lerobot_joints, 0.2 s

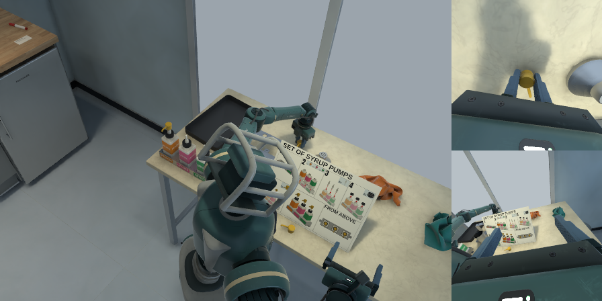R joints 29 56 32 143 -76 78 16, 321 -211 444, 64 73 -23, 75 -67 -3, 110. L joints 73 63 -88 48 -87 75 8, 473 596 27, -1 0 -100, 41 -91 -1, 28. Torso joints 383. Base. Camera -126 -648 1420, 12 66 -74, 99 -17 1
{"right_j1.pos": 29.4, "right_j2.pos": 55.8, "right_j3.pos": 32.2, "right_j4.pos": 142.7, "right_j5.pos": -75.6, "right_j6.pos": 77.7, "right_j7.pos": 16.3, "right_grip.pos": 100, "left_j1.pos": 73.0, "left_j2.pos": 63.2, "left_j3.pos": -88.1, "left_j4.pos": 47.8, "left_j5.pos": -86.9, "left_j6.pos": 75.5, "left_j7.pos": 8.2, "left_grip.pos": 25, "t1.pos": 382.6, "forward.pos": 0.0, "left.pos": 0.0, "turn_left.pos": 0.0}

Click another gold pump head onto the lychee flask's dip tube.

{"right_j1.pos": 29.7, "right_j2.pos": 56.0, "right_j3.pos": 32.1, "right_j4.pos": 142.6, "right_j5.pos": -75.5, "right_j6.pos": 77.7, "right_j7.pos": 16.4, "right_grip.pos": 100, "left_j1.pos": 80.0, "left_j2.pos": 65.7, "left_j3.pos": -91.3, "left_j4.pos": 53.4, "left_j5.pos": -87.3, "left_j6.pos": 79.4, "left_j7.pos": 10.2, "left_grip.pos": 18, "t1.pos": 381.5, "forward.pos": 0.0, "left.pos": 0.0, "turn_left.pos": 0.0}
